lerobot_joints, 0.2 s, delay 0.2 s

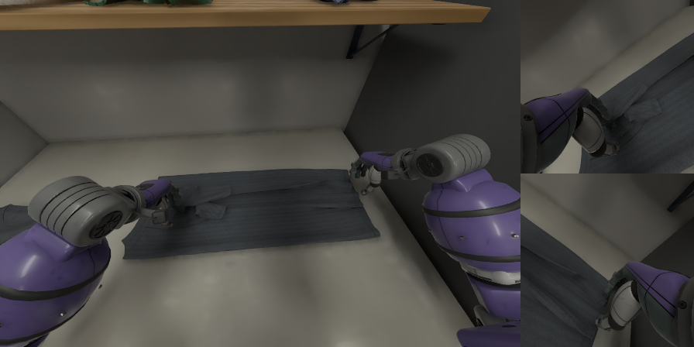R joints 30 40 10 125 38 -89 15, 455 -327 888, 0 0 -100, 100 0 0, 45, tips 14 17 125, 21 77 126, 4 77 125, -12 77 122. L joints 36 37 -15 142 23 -101 37, 410 192 892, 0 0 -100, -100 0 0, 43, tips 15 -18 124, 21 -76 126, 4 -76 125, -13 -77 122. Torso joints 409. Base. Head -6 49. Camera 172 -8 1286, 66 -6 -75, -10 -100 0
{"right_j1.pos": 30.3, "right_j2.pos": 39.9, "right_j3.pos": 10.5, "right_j4.pos": 124.9, "right_j5.pos": 38.4, "right_j6.pos": -89.0, "right_j7.pos": 14.7, "right_grip.pos": 46, "right_thumb_x.pos": 14.4, "right_thumb_y.pos": 17.1, "right_thumb_z.pos": 124.5, "right_index_x.pos": 20.9, "right_index_y.pos": 76.7, "right_index_z.pos": 125.6, "right_middle_x.pos": 3.9, "right_middle_y.pos": 76.5, "right_middle_z.pos": 125.5, "right_ring_x.pos": -12.5, "right_ring_y.pos": 77.2, "right_ring_z.pos": 122.0, "left_j1.pos": 36.2, "left_j2.pos": 36.5, "left_j3.pos": -14.6, "left_j4.pos": 142.1, "left_j5.pos": 23.1, "left_j6.pos": -100.9, "left_j7.pos": 37.2, "left_grip.pos": 45, "left_thumb_x.pos": 15.0, "left_thumb_y.pos": -17.6, "left_thumb_z.pos": 124.4, "left_index_x.pos": 20.8, "left_index_y.pos": -75.9, "left_index_z.pos": 125.5, "left_middle_x.pos": 3.8, "left_middle_y.pos": -76.2, "left_middle_z.pos": 125.3, "left_ring_x.pos": -12.5, "left_ring_y.pos": -76.8, "left_ring_z.pos": 121.7, "t1.pos": 408.6, "forward.pos": 0.0, "left.pos": 0.0, "turn_left.pos": 0.0, "pan.pos": -5.6, "tilt.pos": 48.7}

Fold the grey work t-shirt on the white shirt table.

{"right_j1.pos": 30.4, "right_j2.pos": 39.8, "right_j3.pos": 10.3, "right_j4.pos": 125.0, "right_j5.pos": 38.3, "right_j6.pos": -89.1, "right_j7.pos": 14.8, "right_grip.pos": 46, "right_thumb_x.pos": 14.5, "right_thumb_y.pos": 17.7, "right_thumb_z.pos": 124.5, "right_index_x.pos": 20.9, "right_index_y.pos": 76.6, "right_index_z.pos": 125.6, "right_middle_x.pos": 3.9, "right_middle_y.pos": 76.4, "right_middle_z.pos": 125.4, "right_ring_x.pos": -12.5, "right_ring_y.pos": 77.3, "right_ring_z.pos": 122.0, "left_j1.pos": 35.9, "left_j2.pos": 36.6, "left_j3.pos": -14.3, "left_j4.pos": 142.0, "left_j5.pos": 23.3, "left_j6.pos": -100.7, "left_j7.pos": 37.1, "left_grip.pos": 45, "left_thumb_x.pos": 15.1, "left_thumb_y.pos": -17.3, "left_thumb_z.pos": 124.4, "left_index_x.pos": 20.8, "left_index_y.pos": -75.4, "left_index_z.pos": 125.5, "left_middle_x.pos": 3.8, "left_middle_y.pos": -75.6, "left_middle_z.pos": 125.3, "left_ring_x.pos": -12.5, "left_ring_y.pos": -76.1, "left_ring_z.pos": 121.7, "t1.pos": 408.6, "forward.pos": -3.4, "left.pos": 18.8, "turn_left.pos": -1.7, "pan.pos": -5.6, "tilt.pos": 48.7}
